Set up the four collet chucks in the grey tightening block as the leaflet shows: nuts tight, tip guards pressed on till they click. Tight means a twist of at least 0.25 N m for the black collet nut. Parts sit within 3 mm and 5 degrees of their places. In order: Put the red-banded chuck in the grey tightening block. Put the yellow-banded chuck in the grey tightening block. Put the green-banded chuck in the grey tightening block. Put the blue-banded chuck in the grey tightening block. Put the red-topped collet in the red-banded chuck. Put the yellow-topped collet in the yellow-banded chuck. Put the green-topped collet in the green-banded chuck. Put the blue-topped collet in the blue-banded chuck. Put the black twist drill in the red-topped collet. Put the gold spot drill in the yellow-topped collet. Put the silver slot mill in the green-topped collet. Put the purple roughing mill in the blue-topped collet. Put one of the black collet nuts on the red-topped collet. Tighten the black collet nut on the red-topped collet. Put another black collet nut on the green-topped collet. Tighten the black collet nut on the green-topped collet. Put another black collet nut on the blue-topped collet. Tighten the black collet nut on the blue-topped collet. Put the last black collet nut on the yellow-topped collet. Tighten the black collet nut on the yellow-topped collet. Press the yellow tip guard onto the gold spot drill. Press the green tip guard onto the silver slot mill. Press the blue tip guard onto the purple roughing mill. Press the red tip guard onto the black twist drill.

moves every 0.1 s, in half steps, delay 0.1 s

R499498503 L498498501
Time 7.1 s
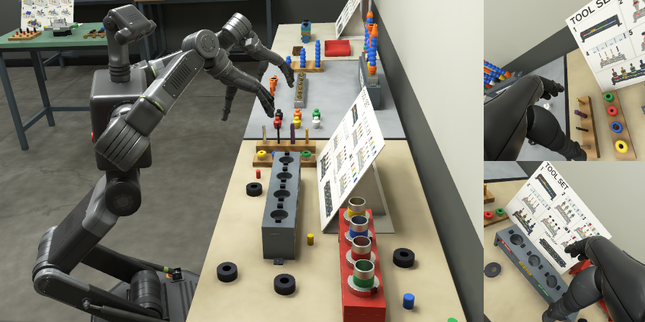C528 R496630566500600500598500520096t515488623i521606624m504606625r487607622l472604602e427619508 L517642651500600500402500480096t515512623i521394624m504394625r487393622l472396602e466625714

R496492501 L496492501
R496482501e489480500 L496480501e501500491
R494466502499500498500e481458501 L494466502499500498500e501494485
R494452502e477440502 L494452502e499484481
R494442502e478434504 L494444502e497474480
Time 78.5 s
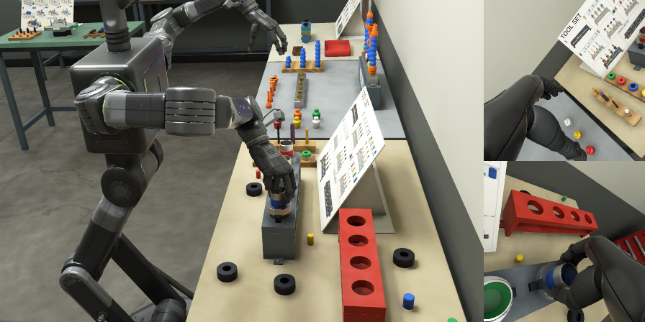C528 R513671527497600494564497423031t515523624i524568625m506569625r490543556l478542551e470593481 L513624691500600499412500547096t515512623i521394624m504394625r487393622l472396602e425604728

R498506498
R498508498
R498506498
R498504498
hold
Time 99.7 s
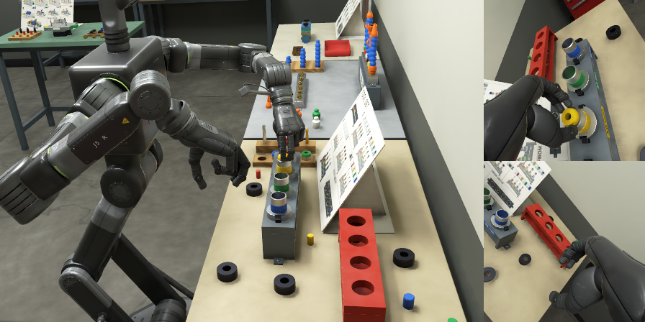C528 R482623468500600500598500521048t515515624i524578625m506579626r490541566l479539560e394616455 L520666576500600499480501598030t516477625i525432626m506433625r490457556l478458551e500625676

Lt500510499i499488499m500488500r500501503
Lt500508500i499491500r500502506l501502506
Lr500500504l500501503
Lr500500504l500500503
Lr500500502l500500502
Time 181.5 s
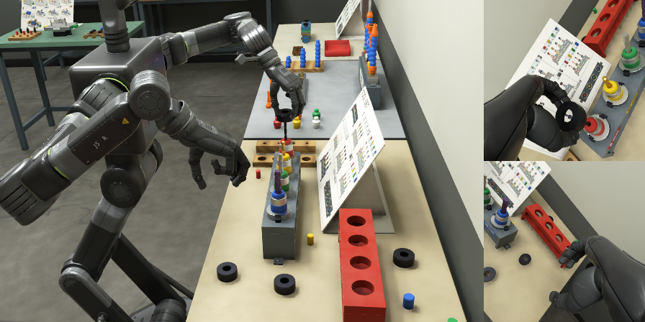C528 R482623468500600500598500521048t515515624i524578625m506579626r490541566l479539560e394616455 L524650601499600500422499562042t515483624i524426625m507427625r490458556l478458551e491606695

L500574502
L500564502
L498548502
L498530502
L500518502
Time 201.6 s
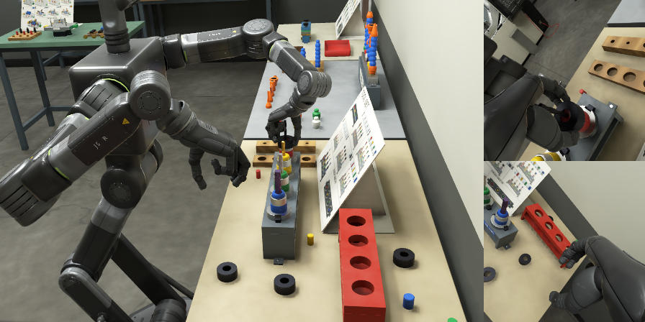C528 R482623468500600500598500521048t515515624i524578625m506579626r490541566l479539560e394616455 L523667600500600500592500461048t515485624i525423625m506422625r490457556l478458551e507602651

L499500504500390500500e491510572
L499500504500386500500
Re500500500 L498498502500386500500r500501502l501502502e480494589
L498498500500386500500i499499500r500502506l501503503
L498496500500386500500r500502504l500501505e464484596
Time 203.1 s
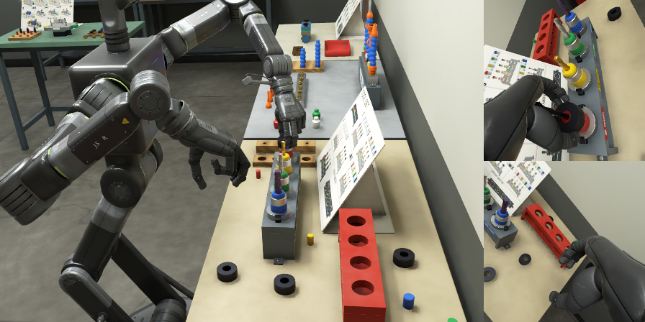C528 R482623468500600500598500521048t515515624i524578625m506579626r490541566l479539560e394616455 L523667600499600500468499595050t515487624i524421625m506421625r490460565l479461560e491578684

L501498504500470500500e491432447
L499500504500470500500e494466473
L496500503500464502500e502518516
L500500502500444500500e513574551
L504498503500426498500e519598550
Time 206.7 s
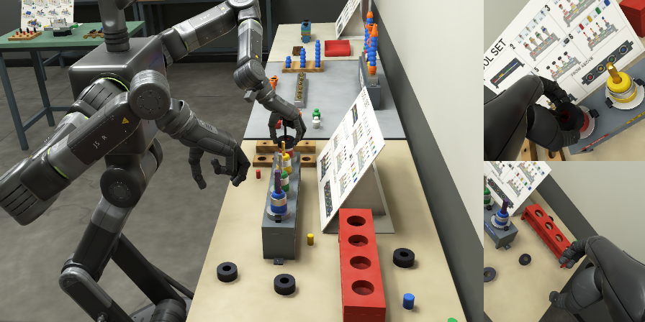C528 R482624468500600500598500521048t515515624i524578625m506579626r490541566l479539560e394616455 L523667601499600501407499537043t517483625i523425625m506425625r491459558l479460553e494584683

L500498502498586500500i500505500r500499499l500499499
L502498502498566500500t498487498i500507500m500507499e484460500
L502500502498550500500i499507499r500498499l500499499e491456481
L503498504498544500500
L503498504500542500500t498488498i499505499m500506499e498498502
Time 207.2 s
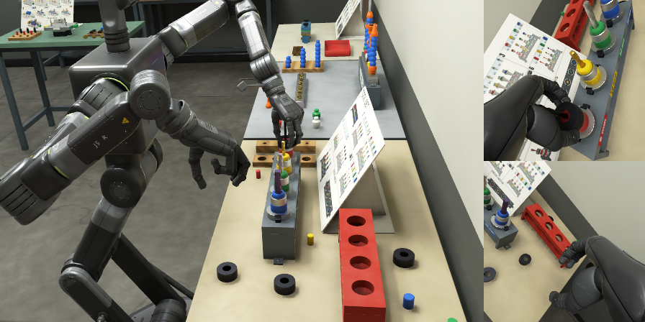C528 R482623468500600500598500521048t515515624i524578625m506579626r490541566l479539560e394616455 L522667601499600501445499584043t516483625i524426625m506425625r490457556l478459551e490576684

L504498501500546498500i500504499e504550532
L502500502498552500500e508592547
L502498502498556500500m500505499e509604541
L502498502498558502500t499487498e511600525
L502498502500570502500t499486498i499505500m500506499e518596502
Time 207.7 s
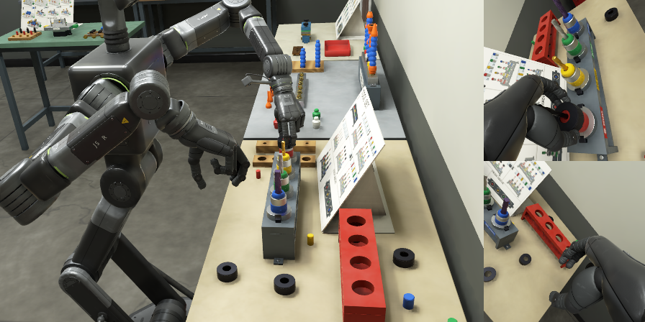C528 R482623469500600500598500521048t515515624i524578625m506579626r490541566l479539560e394616455 L522667601500600501485499599043t516484625i524425625m506425625r490457556l478458551e492594691

L502498502500588502500t499485497i499506499m500507498
L502500502498604500500
L502498502498612500500e543536428
L500498502498614502500t498486498
L500498500500614502500t498484497i499507499e543510399
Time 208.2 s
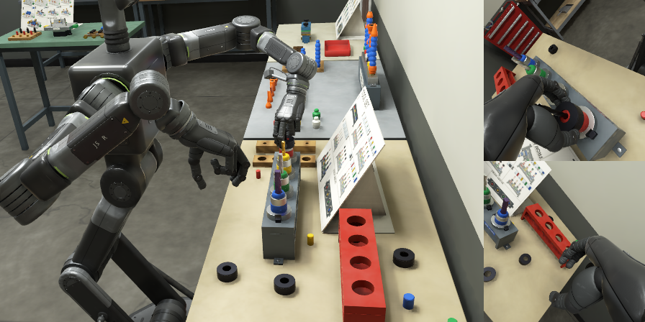C528 R482623468500600500598500521048t515515624i524578625m506579626r490541566l479539560e394616455 L523667601500600500561500580043t516483624i524425625m507425625r490457556l478458551e500608680

Re500502500 L500498500500614500500m500508498
L500498500500614500500t499483497e529488399
L498498500500614500500
L498498500500614500500e517482411
L498498500500616500500e510474420
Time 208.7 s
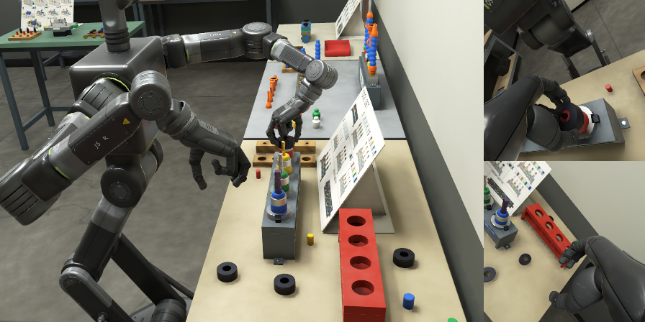C528 R482623468500600500598500521048t515515624i524578625m506579626r490541566l479539560e394616455 L523667601500600499600500495043t516483624i524425625m507425625r490457556l478458551e507606657

L498498500502614500500e505466429
L498498500502592500500
L496498501502550500500
hold
hold
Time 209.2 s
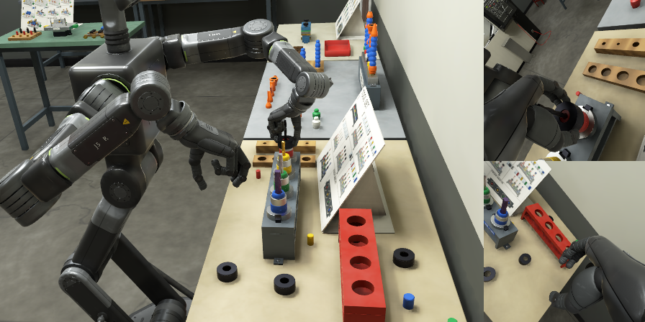C528 R482624468500600500598500521048t515515624i524578625m506579626r490541566l479539560e395616455 L523667601500600500573500432043t516483624i524425625m507425625r490457556l478458551e507602648

hold
Lt499488498i499505499m500506498
L496498501500496500500t500496500i500502500m500502500
L496498501500478500500t500501500i500499500m500499500
L496498501500456500500t500501500m500499500e500504512
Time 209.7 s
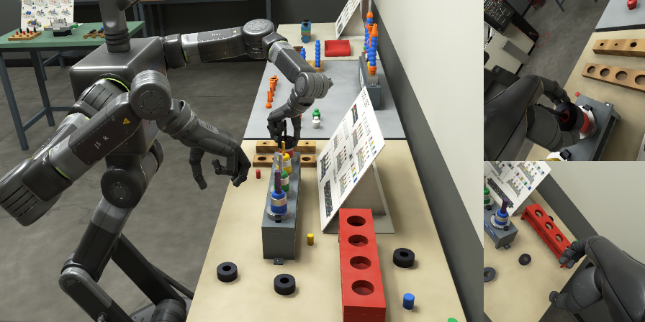C528 R482623468500600500598500521048t515515624i524578625m506579626r490541566l479539560e395616455 L523667601500600500577500436045t516484625i524425625m507424625r490457556l478458551e507602648

L498498502500426500500t500501500i500498500m500498500
L501498504500402500500t500502500i500498500m500497500e496508549
L501500504500388500500i500498500m500498500
L498498502500388500500t500501500e486502578
L498500502500386500500r500501502l500501501
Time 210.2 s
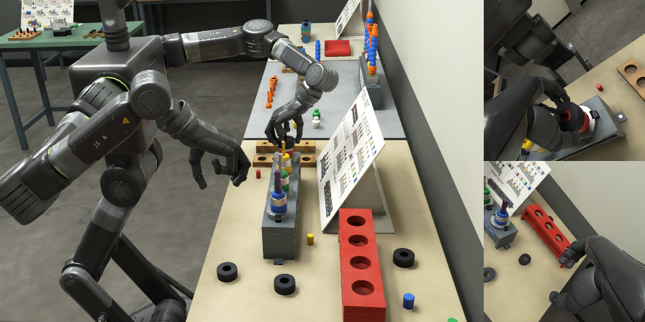C528 R483624468500600500598500521048t515515624i524578625m506579626r490541566l479539560e394616455 L523667601500600501600500509050t516487624i524422625m507421625r490457556l478458551e506604661

L498496500500386500500t499499500r500502506l501502505e472494596
L498496500498386498500i500499500r500501504l500501504e468486595
L498496500498388498500l500501503
L498498502498386498500r500502504l500500502e457474586
L500496502498390500500
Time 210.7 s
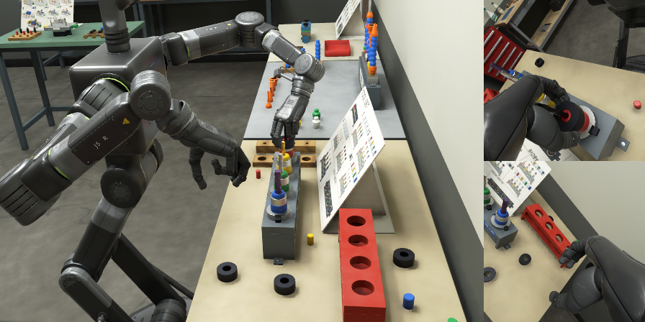C528 R482623468500600500598500521048t515515624i524578625m506579626r490541566l479539560e395616455 L523667601500600501548499588050t515486624i524421625m507421625r490459561l478460556e498601683

L500498502498400500500l501500502e462452551
L498498500498412498500r500500502
L498498500500424498500l500500502
L498498500500442500500r500499501e485428492
L500498502500458500500
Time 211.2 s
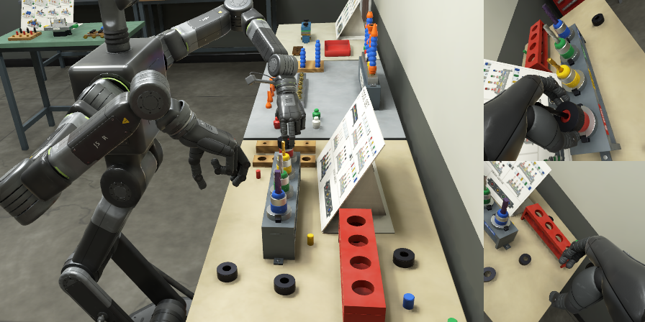C528 R482623468500600500598500521048t515515624i524578625m506579626r490541566l479539560e394616455 L523667601499600500479499598050t515486624i524421625m507421625r490460566l478460559e492587689

L500498502500466500500e493428465
L500498502500468500500l501501501
L500498502500468500500
L498498502500468500500e492446457
L496498503500468500500t500499500e497494496
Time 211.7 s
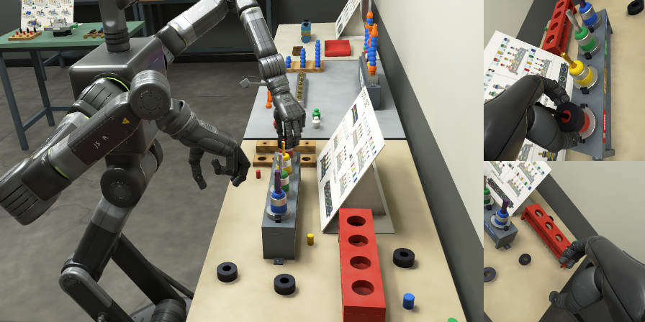C528 R482624468500600500598500521048t515515624i524578625m506579626r490541566l479539560e394616455 L523667601500600500453499588050t515486624i524421625m507421625r490460566l479461560e490569678

L498500502500452502500e508560545
L503500506500432500500e517592552
L507498507500414498500
L504496503500400498500
L502496498500392498500e539512432
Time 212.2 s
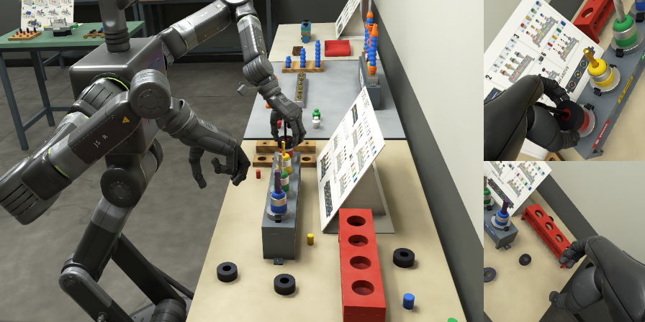C528 R482623469500600500598500521048t515515624i524578625m506579626r490541566l479539560e395616455 L523667601499600500407499538050t515486625i524421625m507421625r490460566l479461560e494584684

L500498498502388498500
L500500500502386500500e541498396
L500500502502386500500
L499500504502384500500e529508397
L499500504502386502500e520508405
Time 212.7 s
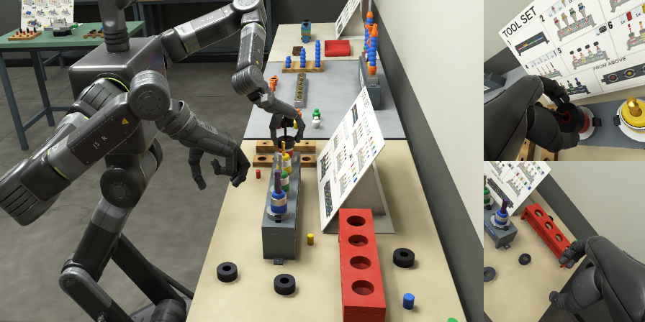C528 R482624468500600500598500521048t515515624i524578625m506579626r490541566l479539560e394616455 L523667601500600500411500454050t515487625i524421625m507421625r490460566l479461560e503585661

L498500502500386502500e514510411
L498500500500386502500
L496500503502398502500
L496500503502438502500
hold
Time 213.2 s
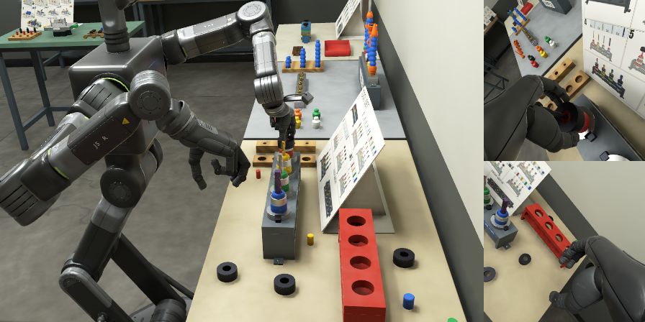C528 R482624468500600500598500521048t515515624i524578625m506579626r490541566l479539560e394616455 L523667601500600500477500403050t515486624i524421625m507421625r490460566l479461560e505590647

hold
hold
hold
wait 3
Li500504500m499504500
L498500502500504500500i500505500m499505500
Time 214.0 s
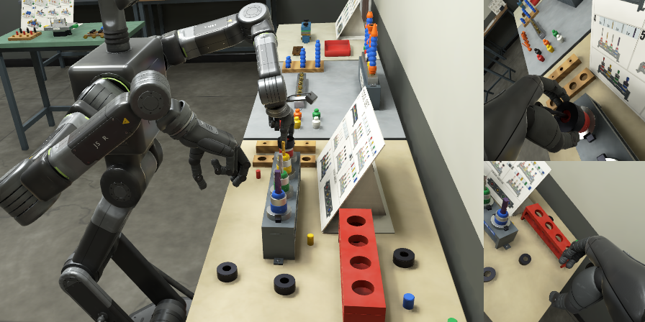C528 R482623468500600500598500521048t515515624i524578625m506579626r490541566l479539560e394616455 L523667601500600500477500403050t515486625i524421625m507421625r490460566l479461560e505590647

L498500502500522500500i500505500m500505500e496486503
L500498502498546500500i500505500m500505500
L500498502498574500500t501492499i499503500m500503499
L500498500498596500500t502477496i498510498m500509497r500500498l500499498
L500498500500608500500t503464490i498517496m500516494r500500497l500500497e486474560
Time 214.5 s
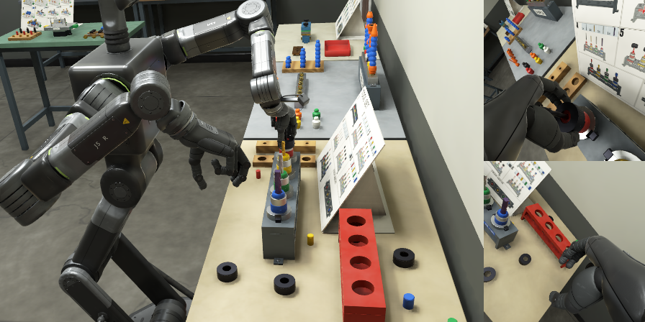C528 R482623468500600500598500521048t515515624i524578625m506579626r490541566l479539560e395616455 L523667601499600500437499423043t515484624i524426625m506426625r490460565l479461559e504586653

L500498500500612500500t503461488i498520495m500518493l501500497
L500498500498610500500t503460487i498521494m499520493r500500497l501500497e477480584
L500498500498610500500i498522494r500500497
L500498500498612500500t504462487i498521494r500500497l500500498e466496595
L498498500498612500500t503464489i498520495m500518494r500500497l500500498
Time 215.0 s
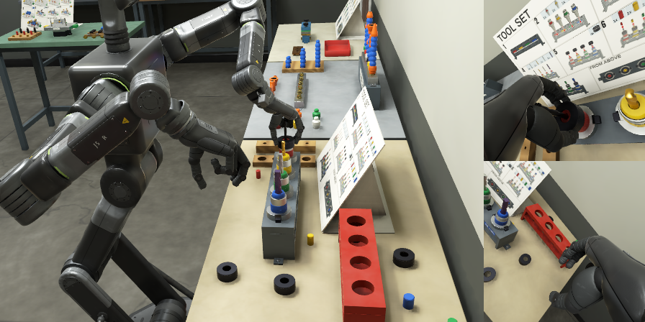C528 R482623468500600500598500521048t515515624i524578625m506579626r490541566l479539560e394616455 L523668601499600500400499497041t515483624i524426625m505427625r491460561l479461555e498583673

L498498500498610500500t503466490i498518496m501516495l500500498e460496582
L496498503498604500500t503469491i498516496m501515495r499499498l500499498
L496498503498590500500t502471493m501514496r499499498e473490540
L496498503498574500500t502473494i498515497l500499499e483502526
L496498503498562500500t502474494r500499499l500499499e492508515
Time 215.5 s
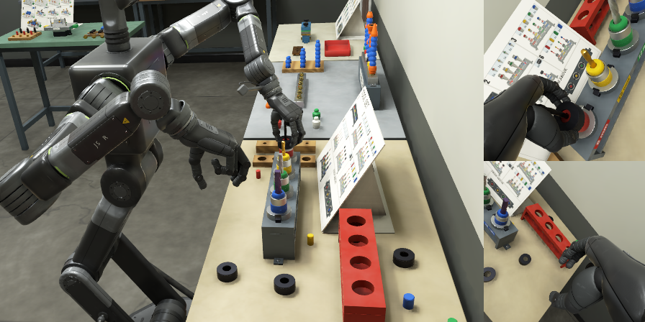C528 R482624468500600500598500521048t515515624i524578625m506579626r490541566l479539560e394616455 L523667601500600501437499578041t514483624i524426625m506427625r490459557l479460552e491582687

L498498502500556500500t502475494i499514497m500514496e498514512
L498500502500554500500m500513496r500499499l500499499e502538518
L498500502500556502500t501473494i498515497m499514496r500499499
L496498503498558502500t501471492i498516496m499515495r500499499
L496498503498562500500r500499499
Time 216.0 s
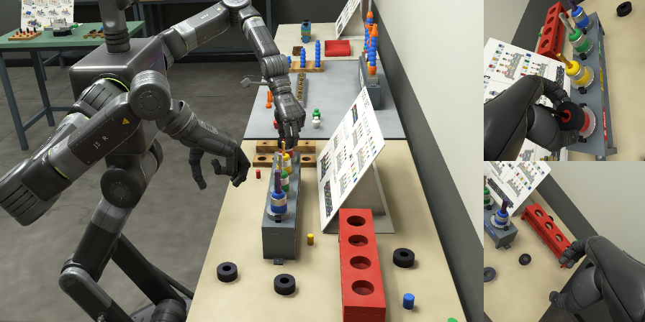C528 R482623468500600500598500521048t515515624i524578625m506579626r490541566l479539560e395616455 L523668601500600501475499597041t515483624i524426625m506427625r490458556l478458551e491591691

L496498503500562500500
L496498503500564500500t501470492i498517496m500516495
L496498503498554500500t500470492i498518496e519530477
L498498502500486500500
Lt497469492m502515495
